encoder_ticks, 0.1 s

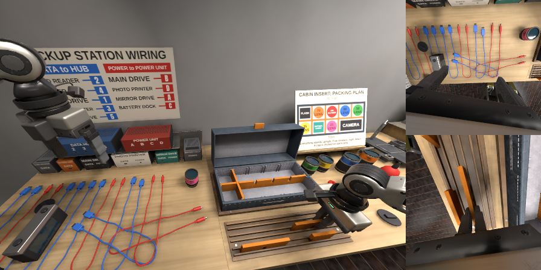R joints 65 71 -85 112 75 -76 -63, 376 -322 39, 0 0 -100, 97 26 0, 7. L joints 143 80 -123 120 106 -102 39, 330 351 273, 0 0 -100, 0 -100 0, 110. Torso joints 465. Base. Head 9 34. Camera 127 13 506, 82 12 -57, 15 -99 0
2787,2852,1085,3322,2902,1181,1337,7,3670,2959,645,3412,3260,888,2492,110,465,0,0,2048,2145,2440

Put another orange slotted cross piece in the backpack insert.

2787,2852,1085,3322,2902,1181,1337,0,3670,2959,645,3412,3260,888,2492,110,465,0,0,2048,2144,2439
